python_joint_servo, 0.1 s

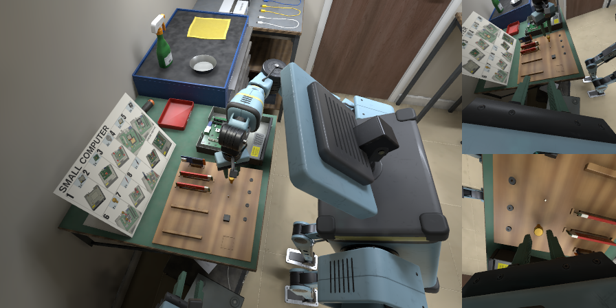R joints 130 29 -96 108 -82 86 -39, 462 -92 76, 1 1 -100, 89 46 1, 30. L joints -32 102 77 100 -36 73 -92, 477 319 247, 15 -80 -58, -87 17 -46, 36. Torso joints 378. Base. Camera 366 412 911, 11 -57 -81, -98 -20 0
right.servo_j([2.263, 0.509, -1.684, 1.893, -1.431, 1.492, -0.676])
right.gripper.move(0.030)
left.servo_j([-0.562, 1.783, 1.346, 1.747, -0.634, 1.272, -1.614])
left.gripper.move(0.036)
torso.move(0.378)
base.move(0.000, 0.000, 0.000)

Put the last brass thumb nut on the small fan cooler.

right.servo_j([2.255, 0.510, -1.687, 1.894, -1.440, 1.486, -0.676])
